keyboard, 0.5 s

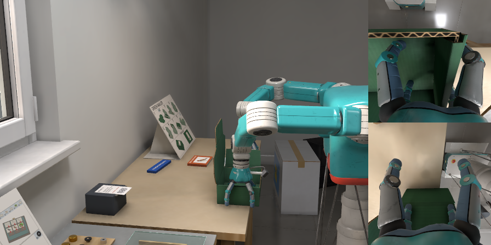R 258 569 1883, 0 100 -6, 55 -5 -84, 126, tips 0 -72 124, 72 0 123, 0 72 123, -72 0 123. L 203 644 1604, -1 100 -4, 55 -3 -84, 114, tips 0 64 123, 64 0 123, 0 -64 123, -64 0 123. Base. Camera 1410, 0 21 98, 100 1 0

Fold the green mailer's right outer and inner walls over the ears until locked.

R> a2 r5 s2 thumb 0 4 0 index -4 0 0 middle 0 -5 1 ring 3 0 0 L> x2 index -1 0 0
